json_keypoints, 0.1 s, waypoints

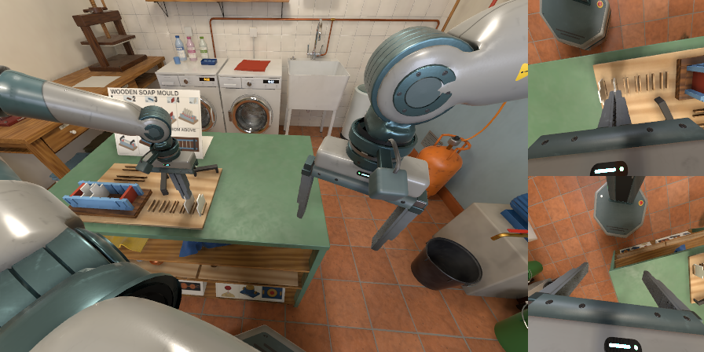R 362 13 1118, 0 0 -100, 0 100 0, 128. L 370 467 943, 1 -1 -100, -41 91 -1, 3. Camera 127 42 1437, 63 34 -70, 47 -88 0
{"right": {"points": [362.8, 12.8, 1237.7, 362.5, -61.5, 1117.9, 362.5, 86.5, 1117.6]}, "left": {"points": [369.5, 467.3, 1062.8, 365.5, 476.9, 942.7, 374.8, 456.1, 942.9]}}

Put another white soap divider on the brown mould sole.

{"right": {"points": [362.1, 11.9, 1237.9, 361.3, -62.3, 1118.0, 362.5, 85.7, 1117.8]}, "left": {"points": [355.2, 501.6, 1097.7, 350.5, 511.2, 977.7, 358.8, 493.0, 977.6]}}
